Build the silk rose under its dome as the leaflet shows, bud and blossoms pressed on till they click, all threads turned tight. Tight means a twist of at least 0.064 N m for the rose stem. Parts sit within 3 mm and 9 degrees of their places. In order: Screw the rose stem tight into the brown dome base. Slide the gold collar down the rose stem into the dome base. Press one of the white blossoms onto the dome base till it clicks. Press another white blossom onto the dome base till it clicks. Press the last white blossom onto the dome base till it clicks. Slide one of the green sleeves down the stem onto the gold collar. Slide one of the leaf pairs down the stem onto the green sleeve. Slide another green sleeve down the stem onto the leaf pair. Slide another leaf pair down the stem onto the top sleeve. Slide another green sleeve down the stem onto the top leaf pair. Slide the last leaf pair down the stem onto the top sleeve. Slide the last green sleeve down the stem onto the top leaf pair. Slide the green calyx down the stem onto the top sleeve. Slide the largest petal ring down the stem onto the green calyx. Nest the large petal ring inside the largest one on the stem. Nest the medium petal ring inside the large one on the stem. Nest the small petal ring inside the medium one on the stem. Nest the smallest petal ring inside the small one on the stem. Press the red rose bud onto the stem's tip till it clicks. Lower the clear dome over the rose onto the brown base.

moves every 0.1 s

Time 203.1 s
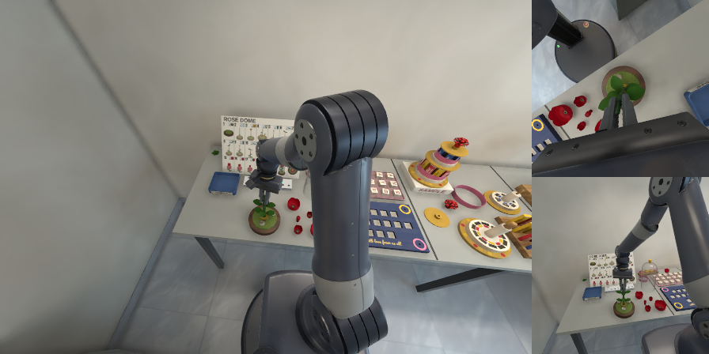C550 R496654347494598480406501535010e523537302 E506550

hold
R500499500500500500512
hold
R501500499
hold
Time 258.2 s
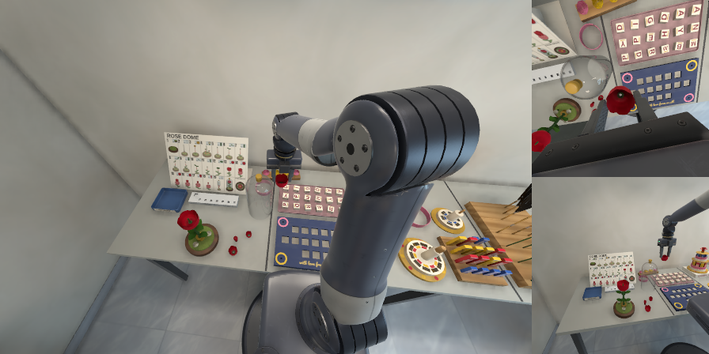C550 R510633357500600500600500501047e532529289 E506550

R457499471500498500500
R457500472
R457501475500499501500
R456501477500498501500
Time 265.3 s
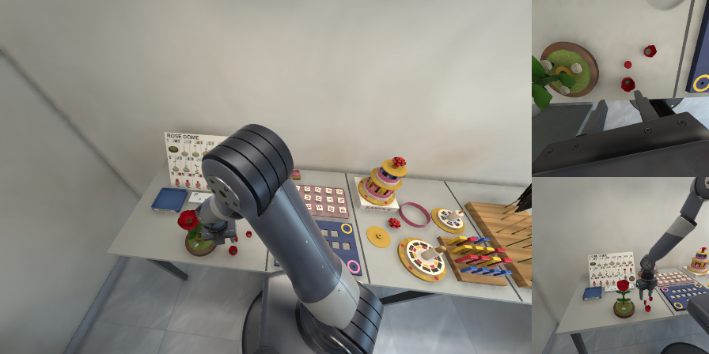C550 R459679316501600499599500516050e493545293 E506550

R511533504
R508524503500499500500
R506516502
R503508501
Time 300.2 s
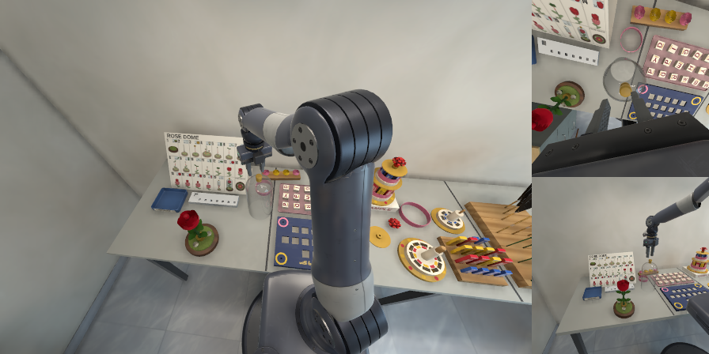C550 R489632367500600500591500542040e522535298 E506550

R509499504
hold
hold
hold
hold
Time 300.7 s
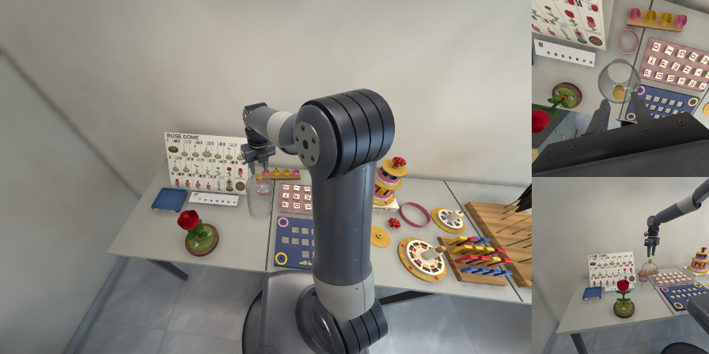C550 R491632368500600500591500542040e522535299 E506550

hold
hold
R500509498
R499518498
R499520498
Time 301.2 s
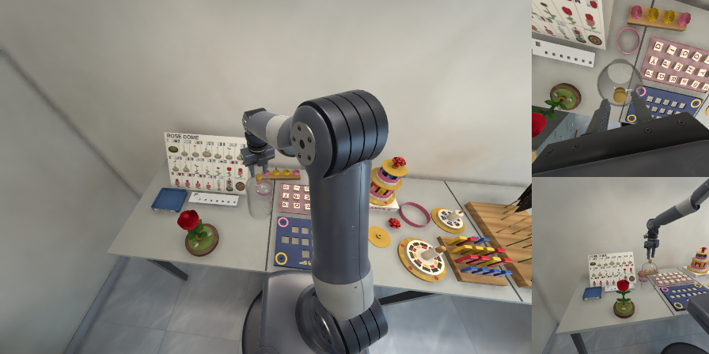C550 R490637368500600500591500542040e522536300 E506550

R500517499
R500514499
R501512499
R501507499
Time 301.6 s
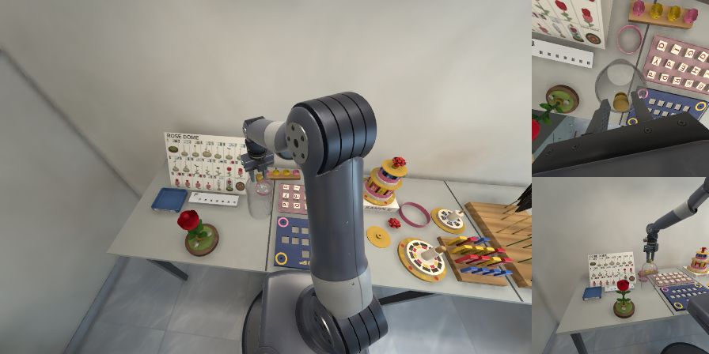C550 R490644368500600500591500542040e520538303 E506550

hold
hold
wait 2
R501499499500500501496
hold
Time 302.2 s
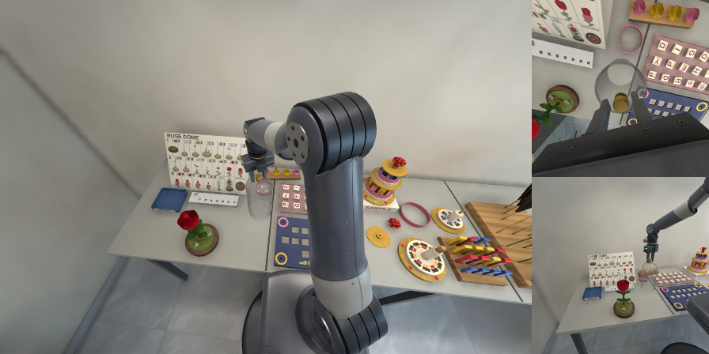C550 R490644368499600500591501542036e520538303 E506550

R501499500500500500496
R501499500500500500496
hold
R501499499500500500496
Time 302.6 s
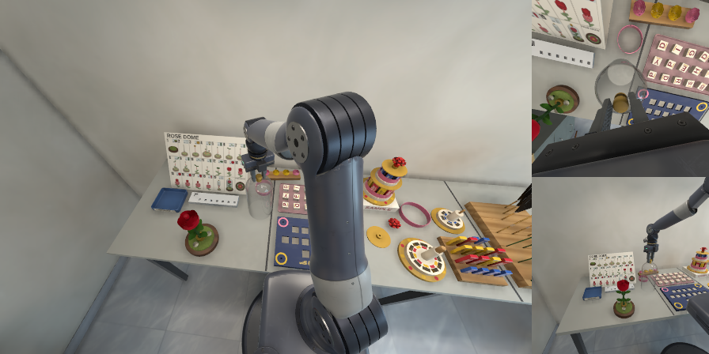C550 R490644368499600500591501542028e520538303 E506550

R501499499
R501499499500500500496
hold
R501499499500500500496
hold
R501499499501500500496
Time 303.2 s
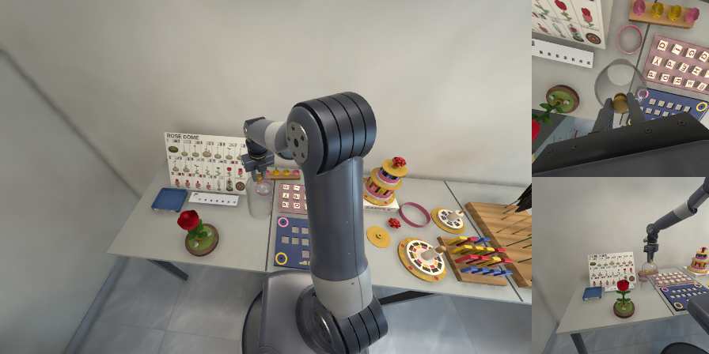C550 R490644368500600499591501542025e520538303 E506550

hold
hold
hold
R501488499
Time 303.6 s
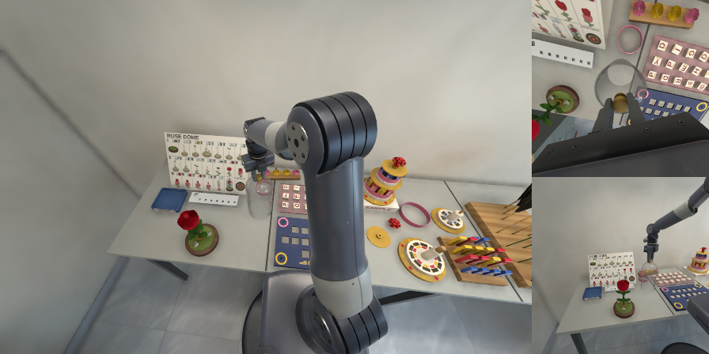C550 R490643368500600500591500542025e520538303 E506550

R500476498
R495464494500500500500
R490457489
R485452485
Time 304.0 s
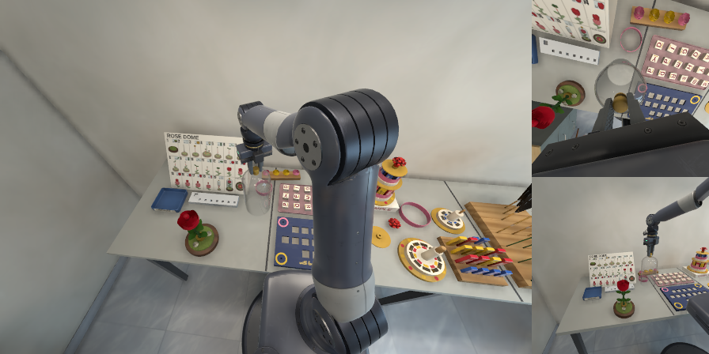C550 R488630366500600500591500542025e522534297 E506550

R481451482
R480452481
R480452481
R480452481
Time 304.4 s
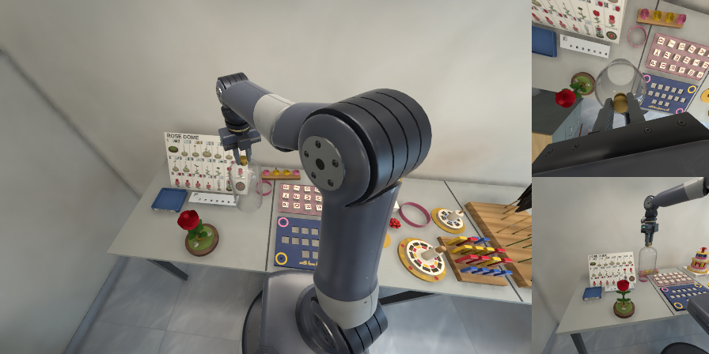C550 R478606357500600500591500542025e523530287 E506550

R481453482
R480451482
R481453481
R479455480
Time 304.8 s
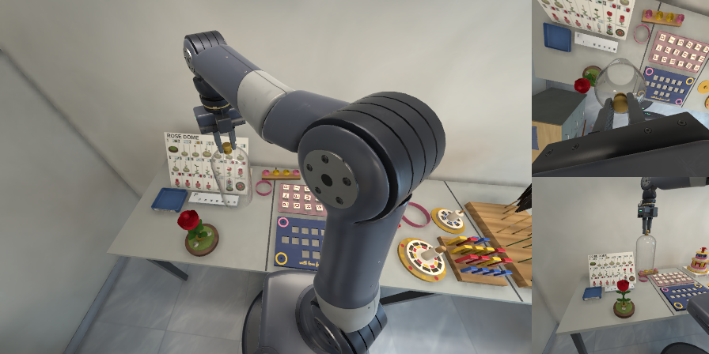C550 R469586349500600500591500542025e522529282 E506550

R476457478
R472462475
R469469472
R464479469
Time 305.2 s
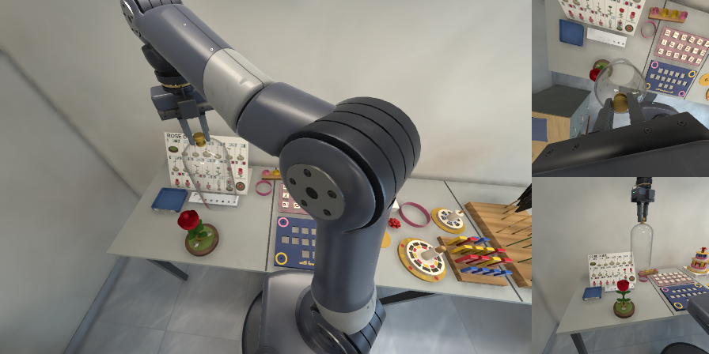C550 R455571337500600500591500542025e518529281 E506550

R460489468
R457501473
R457509480
R461515489
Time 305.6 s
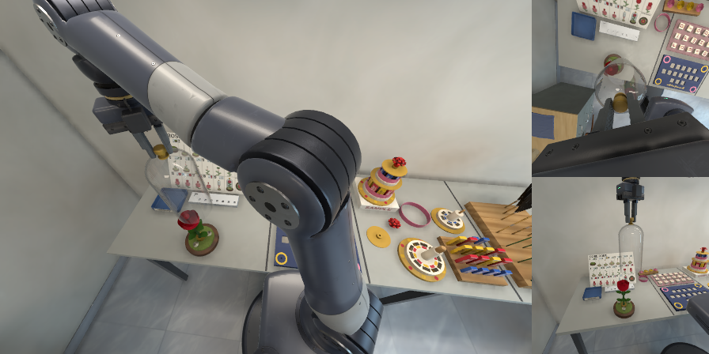C550 R436572326500600500591500542025e508533281 E506550

R466517497
R476515503
R486511504
R494505502
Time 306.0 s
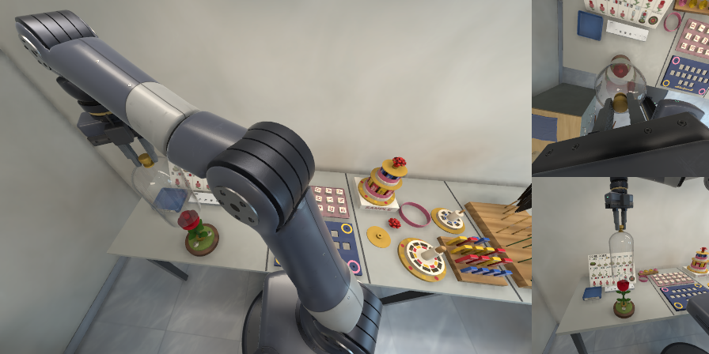C550 R427579327500600500591500542025e499538284 E506550

hold
hold
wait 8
R502499499
hold
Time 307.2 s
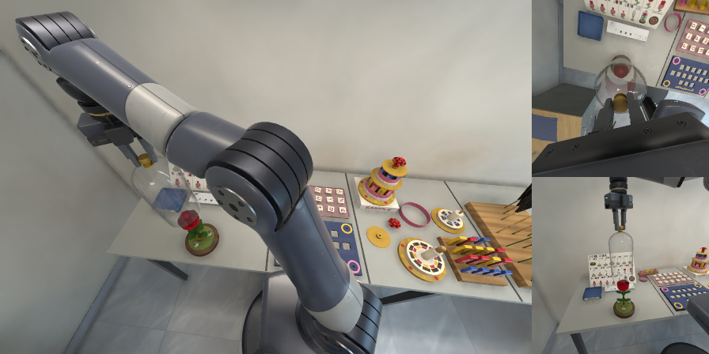C550 R426579327500600500591500542025e498538284 E506550

hold
hold
R502507500
R503517501
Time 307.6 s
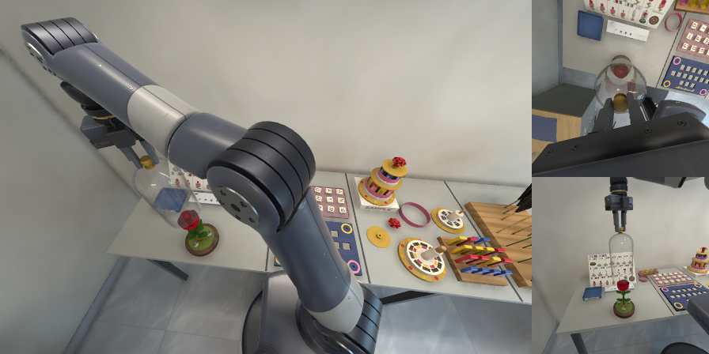C550 R427582327500600500591500542025e499538284 E506550

R503524501
R501528500
R501530499
R501530499
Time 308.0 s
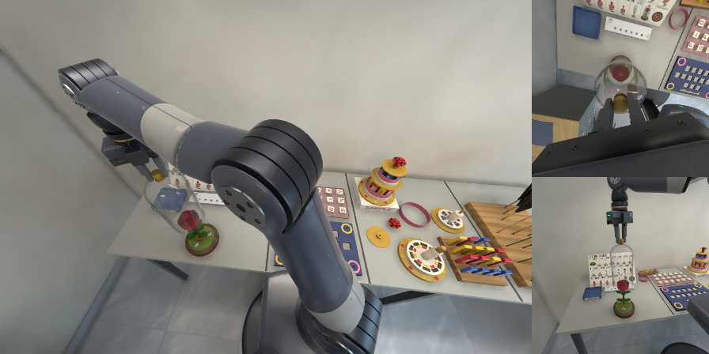C550 R427595327500600500591500542025e500537283 E506550

R501528500
R501529500
R501530499
R501529499
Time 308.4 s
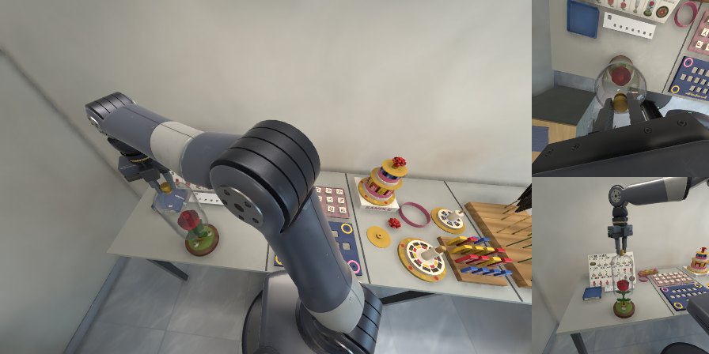C550 R427608327500600500591500542025e500537283 E506550

R501529499
R502530500
R502529500
R501527499
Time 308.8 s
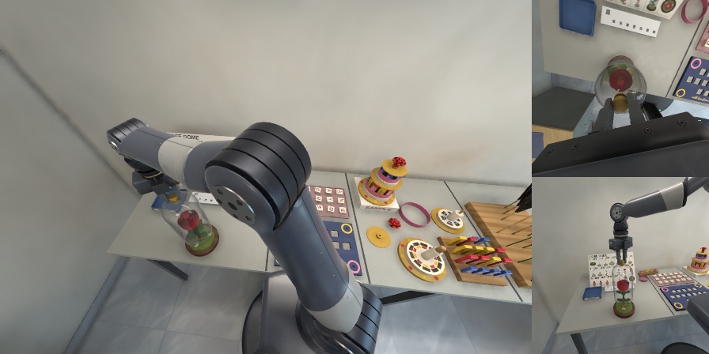C550 R427621327500600500591500542025e498539285 E506550

R501523499
R501517499
R501508500
hold
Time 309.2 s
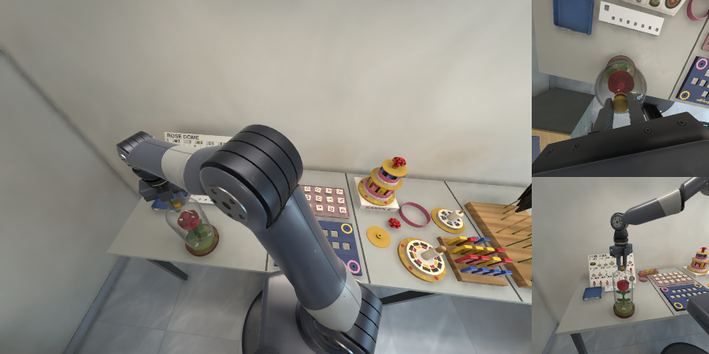C550 R427629327500600500591500542025e496540286 E506550

hold
hold
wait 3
R501504499
R501509499
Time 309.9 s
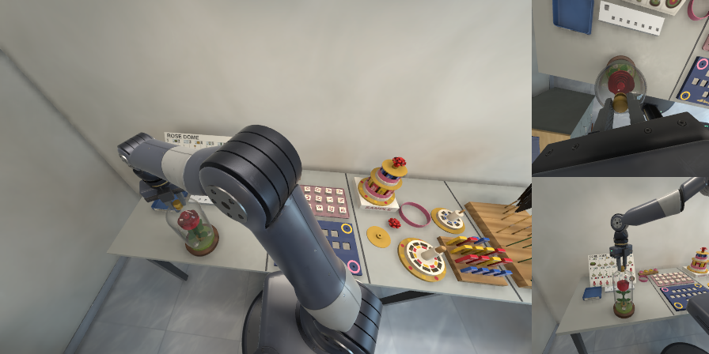C550 R427630327500600500591500542025e495541286 E506550

R501510499
R501509499
R501507499
R501506499
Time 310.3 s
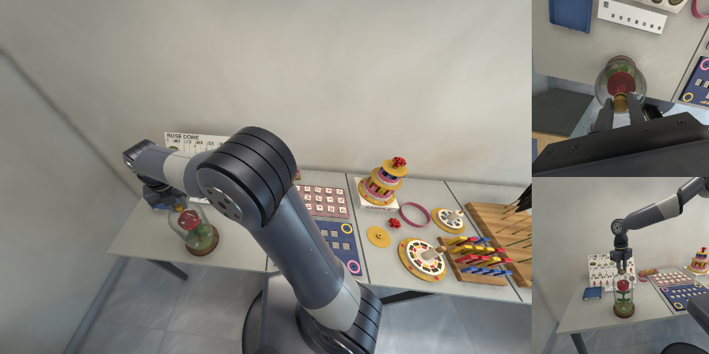C550 R427635327500600500591500542025e494542287 E506550

R501505499
R501505500
R501504500
R502504499
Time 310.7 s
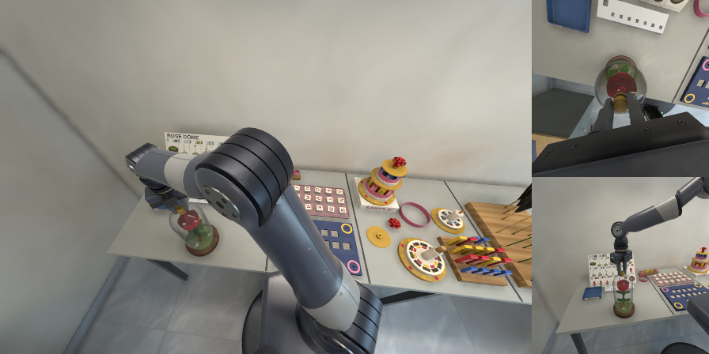C550 R427637327500600500591500542025e493542287 E506550

R502502499
hold
hold
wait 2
R501500500500500500512
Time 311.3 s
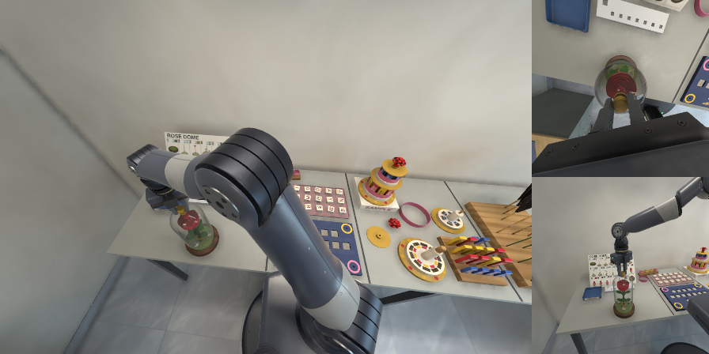C550 R427638327500600500591500542025e493542287 E506550

hold
hold
R501499499
hold
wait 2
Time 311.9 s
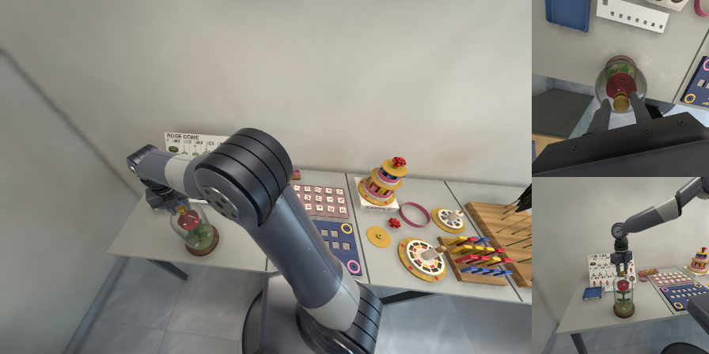C550 R427638327500600500591500542037e493543287 E506550

R501488500
R501475499500500500523
R503468496
R505466491
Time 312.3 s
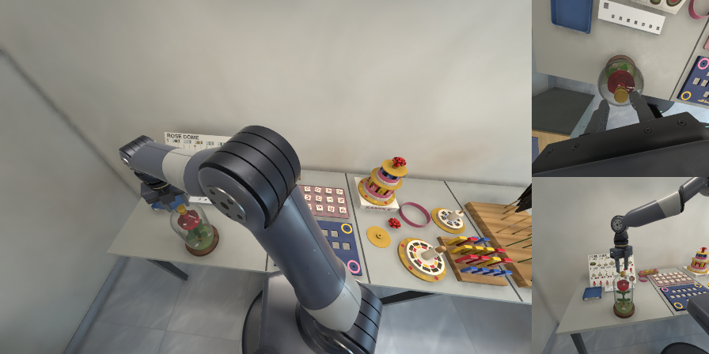C550 R427630327500600500591500542048e496540285 E506550

R507466485
R510468480
R511469477
R510471479
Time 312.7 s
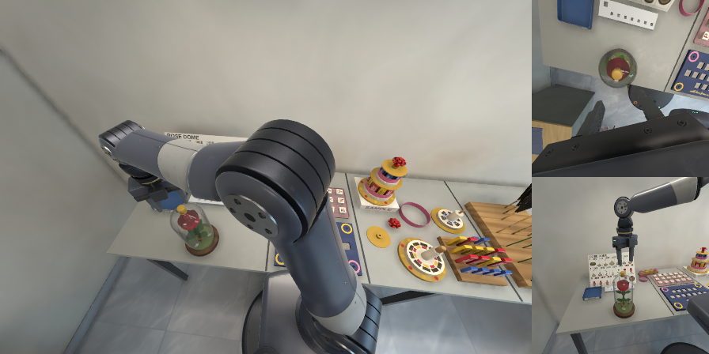C550 R431615319500600500591500542060e503534279 E506550

R508478484
R506485489
R504492494
R502497498
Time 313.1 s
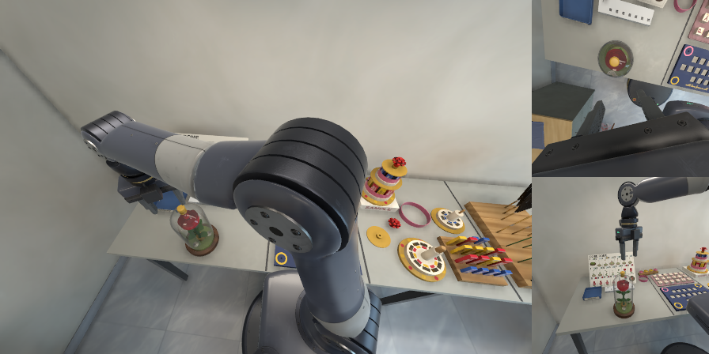C550 R433608314500600500591500542060e508531276 E506550

hold
hold
hold
hold
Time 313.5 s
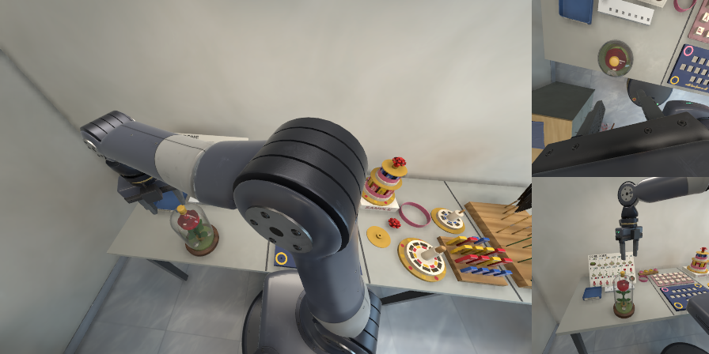C550 R433608314500600500591500542060e507531275 E506550

hold
hold
hold
hold
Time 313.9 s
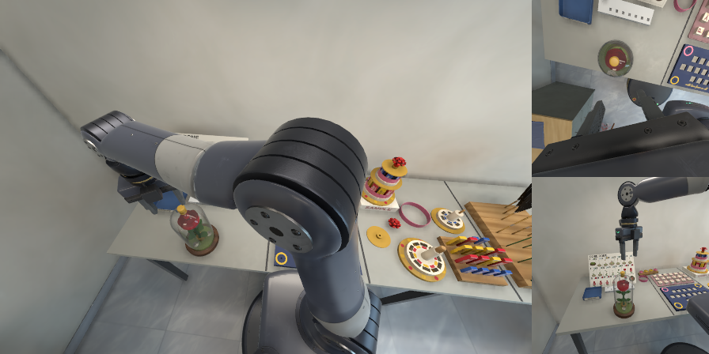C550 R433608314500600500591500542060e507531276 E506550

done
